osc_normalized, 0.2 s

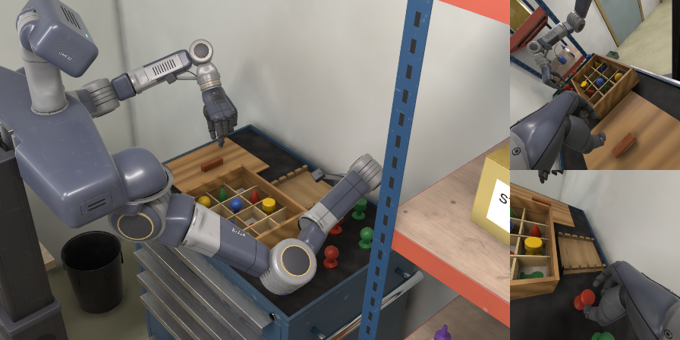R 616 -231 74, -5 10 -99, 65 76 4, 24, tips 15 20 124, 15 74 126, 6 43 74, -10 40 66, -21 39 60. L 532 153 128, 0 -3 -100, 22 97 -3, 18, tips 15 -24 124, 15 -70 125, 6 -43 74, -10 -40 66, -22 -39 59. Base. Camera -350 -1043 1090, 53 62 -58, 76 -65 0

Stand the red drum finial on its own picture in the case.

[0.004, 0.002, -0.036, 0.000, 0.000, 0.000, 0.45, 0.001, -0.018, 0.000, 0.000, 0.013, 0.000, 0.000, 0.000, 0.000, 0.000, 0.000, 0.000, 0.000, 0.000, 0.000, 0.000, 0.000, 0.000, 0.000, 0.000, 0.000, 0.62, 0.000, 0.000, 0.000, 0.000, 0.000, 0.000, 0.000, 0.000, 0.000, 0.000, 0.000, 0.000, 0.000, 0.000, 0.000, 0.000, 0.000, 0.000]
